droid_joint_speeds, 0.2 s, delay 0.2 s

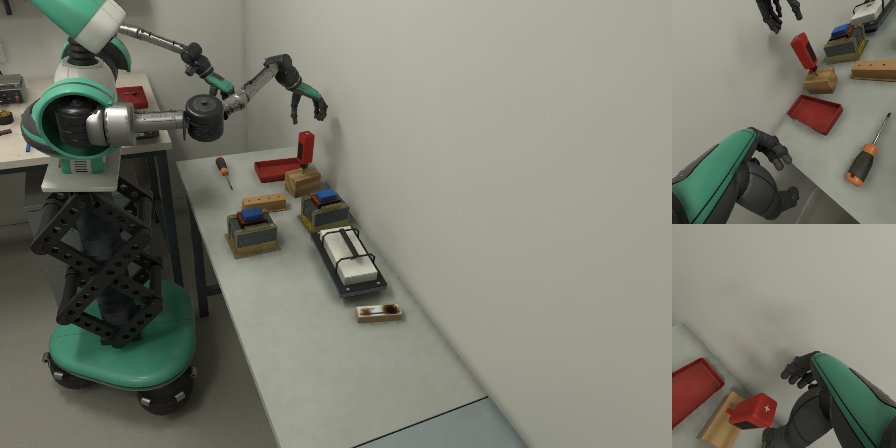R joints 93 5 -75 55 57 -70 31, 658 46 279, 4 -7 -100, 95 33 2, 68, tips 15 5 125, 21 88 126, 4 88 126, -13 89 122, -27 88 110. L joints 51 99 -55 130 77 -45 22, 411 319 192, 0 0 -100, -96 30 0, 30, tips 15 -24 124, 24 -69 125, 6 -69 125, -10 -41 66, -21 -39 60. Torso joints 294. Base. Camera 282 -1471 1005, 26 76 -59, 96 -26 8

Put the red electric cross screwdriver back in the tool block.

[0.00, 0.01, 0.00, 0.00, 0.00, 0.00, -0.01, 0.29, 0.000, 0.000, 0.000, 0.000, 0.000, 0.000, 0.000, 0.000, 0.000, 0.000, 0.000, 0.000, 0.000, 0.000, 0.000, 0.00, 0.00, 0.00, 0.00, 0.00, 0.00, 0.00, 0.69, 0.000, 0.000, 0.000, 0.000, 0.000, 0.000, 0.000, 0.000, 0.000, 0.000, 0.000, 0.000, 0.000, 0.000, 0.000, 0.000, 0.000, 0.000, 0.00]
